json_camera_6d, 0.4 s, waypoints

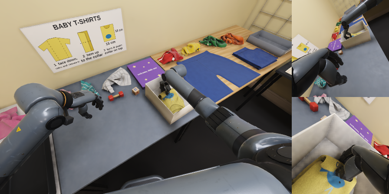R 140 -32 881, 16 77 62, -53 -47 71, 15, tips 17 33 122, 25 64 124, 6 65 124, -14 62 121. L -220 60 535, 1 61 79, -51 69 -52, 36, tips 16 -20 124, 26 -72 125, 6 -73 125, -15 -73 121. Base. Head -11 53. Camera 723, 0 -61 -79
{"right": {"position": [0.140, -0.032, 0.881], "rotation": [-0.835, 0.440, -0.330, -0.527, -0.470, 0.708], "gripper": 0.015, "thumb": [0.017, 0.033, 0.122], "index": [0.025, 0.064, 0.124], "middle": [0.006, 0.065, 0.124], "ring": [-0.014, 0.062, 0.121]}, "left": {"position": [-0.220, 0.060, 0.535], "rotation": [0.859, 0.400, -0.319, -0.511, 0.685, -0.519], "gripper": 0.036, "thumb": [0.016, -0.020, 0.124], "index": [0.026, -0.072, 0.125], "middle": [0.006, -0.073, 0.125], "ring": [-0.015, -0.073, 0.121]}, "base": [0.000, 0.000, 0.000], "head": [-0.200, 0.918]}

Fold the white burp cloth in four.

{"right": {"position": [0.139, -0.039, 0.877], "rotation": [-0.835, 0.443, -0.326, -0.527, -0.476, 0.704], "gripper": 0.016, "thumb": [0.017, 0.032, 0.123], "index": [0.025, 0.064, 0.125], "middle": [0.006, 0.063, 0.125], "ring": [-0.014, 0.059, 0.121]}, "left": {"position": [-0.220, 0.060, 0.535], "rotation": [0.859, 0.400, -0.319, -0.511, 0.685, -0.519], "gripper": 0.036, "thumb": [0.016, -0.020, 0.124], "index": [0.026, -0.072, 0.125], "middle": [0.006, -0.072, 0.125], "ring": [-0.015, -0.073, 0.121]}, "base": [0.000, 0.000, 0.000], "head": [-0.202, 0.918]}
